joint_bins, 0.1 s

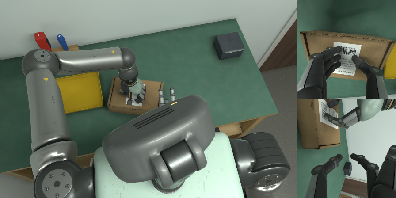R joints -18 21 -65 127 69 -15 -12, 399 -77 986, 95 1 -30, 30 -2 95, 20, tips 0 -20 145, 23 102 129, 0 18 147, -23 101 131. L joints 92 16 -117 95 -61 1 65, 488 50 920, -1 -5 -100, 24 97 -5, 26, tips 0 23 145, 23 -21 146, 0 -21 146, -23 -21 146. Torso joints 846. Base. Camera -19 50 2004, 41 -5 -91, -13 -99 0

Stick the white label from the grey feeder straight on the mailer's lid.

128 128 128 128 128 128 128 42 128 128 128 128 128 128 128 128 128 128 128 128 127 128 128 127 129 128 127 53 128 128 128 128 128 128 128 128 128 128 128 128 128 128 128 128
